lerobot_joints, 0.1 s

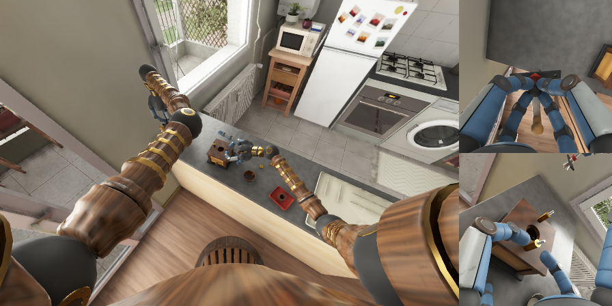R joints 68 24 -91 91 78 -46 26, 695 -18 1046, 41 81 -42, 89 -45 2, 32, tips 0 -26 163, 145 0 158, -1 26 163, -144 0 159. L joints -21 71 78 60 -68 -90 84, 852 344 1172, -1 0 -100, 50 -86 0, 17, tips 0 17 178, 17 0 178, 0 -20 179, -19 0 179. Torso joints 634. Base. Camera 112 -3 1866, 56 -2 -83, -4 -100 0
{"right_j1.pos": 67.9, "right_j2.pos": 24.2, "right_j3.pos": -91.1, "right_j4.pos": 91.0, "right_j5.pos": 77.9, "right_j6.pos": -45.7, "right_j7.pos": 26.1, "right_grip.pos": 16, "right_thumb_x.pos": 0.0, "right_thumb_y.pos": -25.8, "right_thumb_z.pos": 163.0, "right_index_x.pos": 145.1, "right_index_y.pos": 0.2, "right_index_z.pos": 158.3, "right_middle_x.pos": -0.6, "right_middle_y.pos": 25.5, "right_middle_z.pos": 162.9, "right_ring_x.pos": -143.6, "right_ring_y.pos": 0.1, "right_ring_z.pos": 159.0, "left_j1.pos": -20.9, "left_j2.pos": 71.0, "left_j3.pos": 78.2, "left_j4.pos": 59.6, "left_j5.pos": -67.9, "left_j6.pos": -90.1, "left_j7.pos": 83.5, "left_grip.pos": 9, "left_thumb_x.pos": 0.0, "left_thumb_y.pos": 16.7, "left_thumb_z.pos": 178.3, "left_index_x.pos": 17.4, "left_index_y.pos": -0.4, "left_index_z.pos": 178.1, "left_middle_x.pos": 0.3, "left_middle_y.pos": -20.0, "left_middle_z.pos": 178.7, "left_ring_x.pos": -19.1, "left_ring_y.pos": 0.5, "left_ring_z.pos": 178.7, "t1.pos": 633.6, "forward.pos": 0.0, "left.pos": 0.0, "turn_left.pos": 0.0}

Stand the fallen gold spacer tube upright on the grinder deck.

{"right_j1.pos": 70.7, "right_j2.pos": 26.5, "right_j3.pos": -92.9, "right_j4.pos": 94.5, "right_j5.pos": 76.5, "right_j6.pos": -48.7, "right_j7.pos": 29.9, "right_grip.pos": 16, "right_thumb_x.pos": 0.0, "right_thumb_y.pos": -26.0, "right_thumb_z.pos": 163.1, "right_index_x.pos": 144.9, "right_index_y.pos": 0.3, "right_index_z.pos": 158.3, "right_middle_x.pos": -0.6, "right_middle_y.pos": 25.9, "right_middle_z.pos": 162.4, "right_ring_x.pos": -145.4, "right_ring_y.pos": 0.1, "right_ring_z.pos": 158.1, "left_j1.pos": -20.9, "left_j2.pos": 71.1, "left_j3.pos": 78.2, "left_j4.pos": 59.6, "left_j5.pos": -67.9, "left_j6.pos": -90.2, "left_j7.pos": 83.6, "left_grip.pos": 1, "left_thumb_x.pos": -2.0, "left_thumb_y.pos": 6.7, "left_thumb_z.pos": 172.3, "left_index_x.pos": 0.6, "left_index_y.pos": -3.5, "left_index_z.pos": 168.3, "left_middle_x.pos": -4.6, "left_middle_y.pos": 15.0, "left_middle_z.pos": 152.8, "left_ring_x.pos": 10.9, "left_ring_y.pos": -9.7, "left_ring_z.pos": 158.6, "t1.pos": 633.6, "forward.pos": 0.0, "left.pos": 0.0, "turn_left.pos": 0.0}
